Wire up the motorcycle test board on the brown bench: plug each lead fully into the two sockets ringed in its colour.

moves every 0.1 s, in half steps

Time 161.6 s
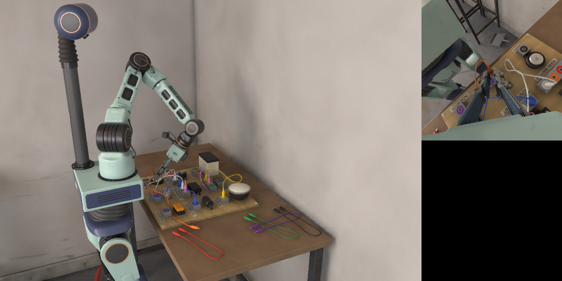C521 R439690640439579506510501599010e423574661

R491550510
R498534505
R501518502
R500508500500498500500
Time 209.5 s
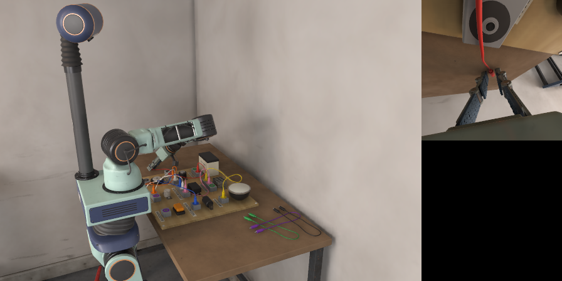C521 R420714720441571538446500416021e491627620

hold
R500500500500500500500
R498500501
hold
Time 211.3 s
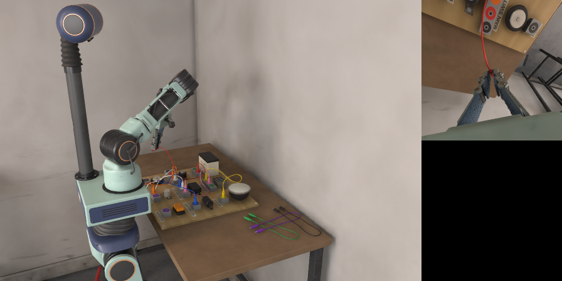C521 R428681712477597512452500412010e471583626

R528494468482494464500
R530500467482496464500
R530502467482496466500
R528504468482494464500
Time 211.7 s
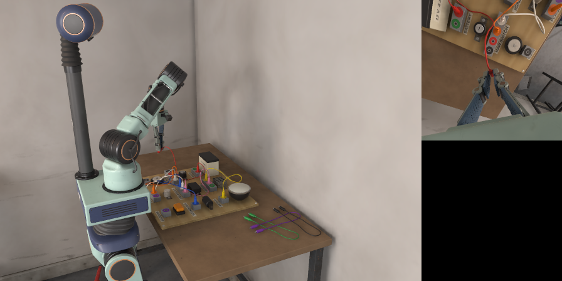C521 R434680705503600499455500411010e460578629

R528504468484494463500
R528504468484494463500
R530506467484494463500
R525516471484494465500
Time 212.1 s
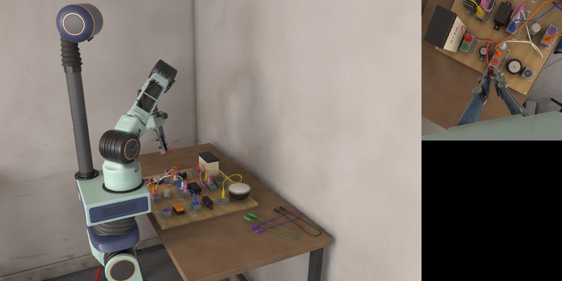C521 R440681698530595487459500409010e450577634

R520528475484494465500
R516544481484496463500
R510556487485496463500
R503558492487494466500
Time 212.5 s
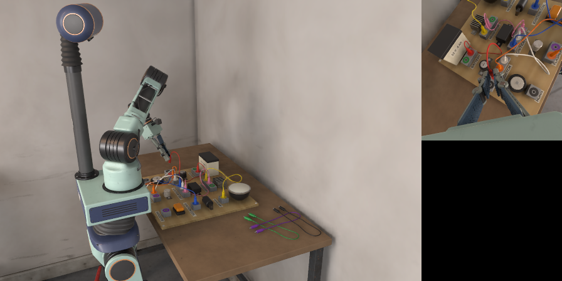C521 R444690693554581478462500407010e439586643

R499550496492494473500
R497534499495496483500
R500520500496498491500
hold
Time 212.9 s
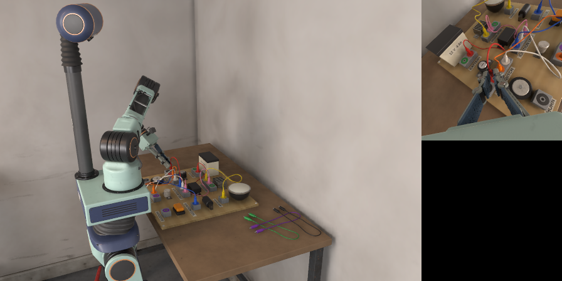C521 R444698693566571475465500406010e431595649

R500502500
hold
hold
R498506501
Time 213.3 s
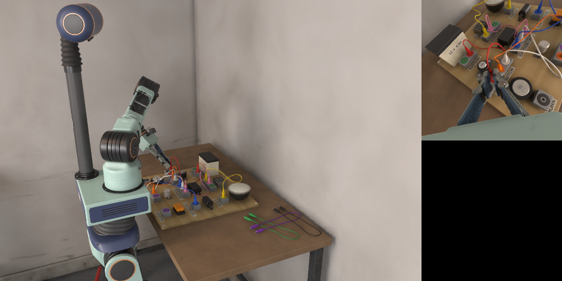C521 R444698693566571475465500406010e431596649

R496510500502500499500
R496512500
R498512501
R501512502
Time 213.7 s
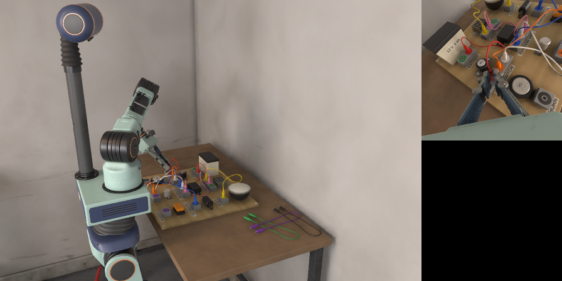C521 R443701693566571476465501406010e431597650

R500512500
R500516500
R500520500
R500524500
